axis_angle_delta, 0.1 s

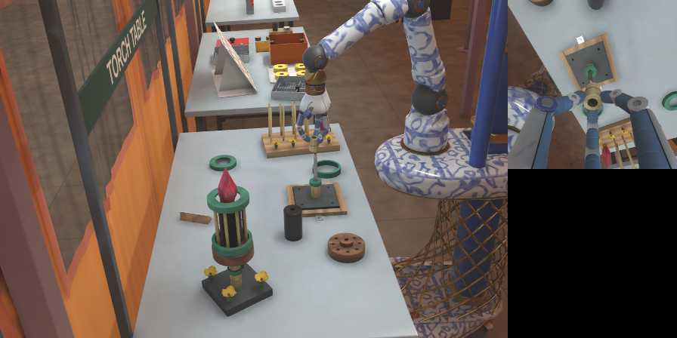R 445 120 233, 1 -1 -100, 64 -77 2, 22, tips 0 -20 147, 18 11 146, -15 9 146. Base. Camera 618 1648 985, 1 -87 -49, -100 2 -6

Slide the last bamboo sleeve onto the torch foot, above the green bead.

position: -0.2 0.6 0.0; rotation: 0.79 0.59 0.17 0.3; gripper: 0.7; thumb: 0.0 1.0 -0.4; index: -0.5 -0.7 -0.3; middle: 0.6 -0.7 -0.4
base: 0.0 0.0 0.0
